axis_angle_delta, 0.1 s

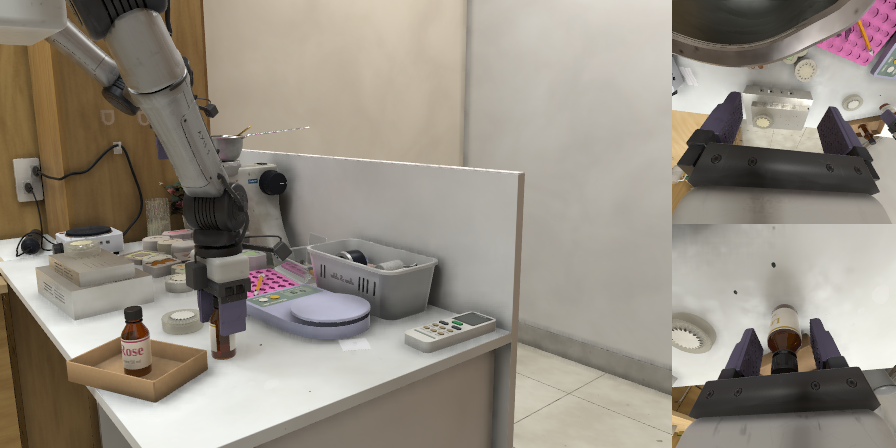R 181 -489 59, 0 1 -100, 0 -100 -1, 60. L 308 -40 279, 0 0 -100, 0 -100 0, 94. Camera -186 -1260 364, 60 78 -19, 79 -61 -2

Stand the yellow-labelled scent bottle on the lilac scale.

right position: 0.1 0.0 -0.5; rotation: -0.92 -0.38 0.06 0.3; gripper: 5.0
left position: 0.0 0.0 0.0
